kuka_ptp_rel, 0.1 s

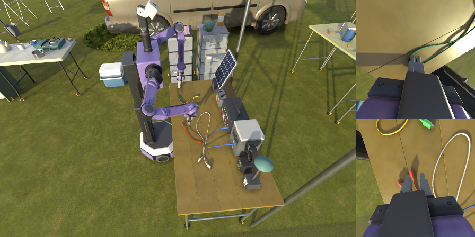R joints 110 110 41 127 -74 -71 -49, 306 -344 72, 5 37 -93, 99 -11 1, 24. L joints 113 22 15 124 -35 -6 -6, 290 140 17, -18 -37 -91, -50 -76 41, 2. Torso joints 821. Base. Camera 116 -1278 1154, 6 66 -75, 99 -15 -4

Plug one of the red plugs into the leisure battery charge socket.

R: PTP_REL {A1 -0.08, A2 -0.17, A3 -0.39, A4 -0.07, A5 -0.01, A6 0.20, A7 -0.90}
L: GRIP(5.8)
